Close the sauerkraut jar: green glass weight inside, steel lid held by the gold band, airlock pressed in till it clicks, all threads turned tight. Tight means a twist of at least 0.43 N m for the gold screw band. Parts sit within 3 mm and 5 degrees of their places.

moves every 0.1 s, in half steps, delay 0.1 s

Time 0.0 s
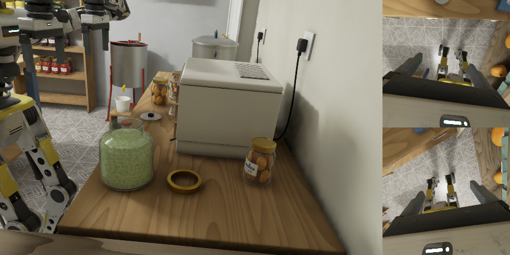C525 R406555452500600500475500403110e376513388 L421555521500600500476500403110e426518591

hold
B498500504
B495500514
B489500528
B484499543
B479499555
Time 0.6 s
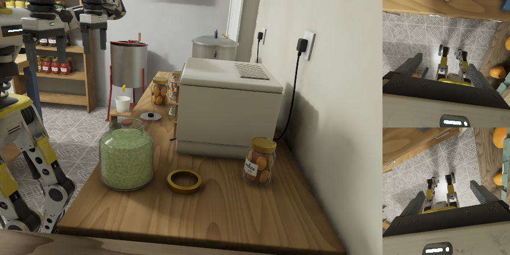C525 R406555457500600500481500402110e378513390 L418555527500600500481500402110e420518595

R500500503 L497500503 B475499564
B472498570
B471498574
B471498576
B472498574
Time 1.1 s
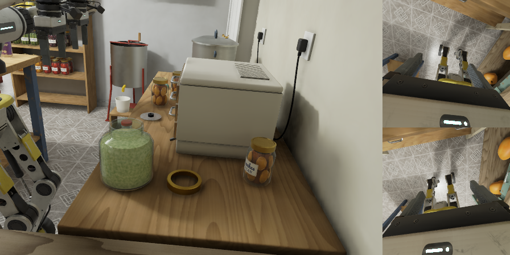C525 R402555475500600500503500400110e391513405 L398555546500600500503500400110e383519614

B474498568
B477499560
B481499550
R502500499 L503500500 B486499538
B491499524
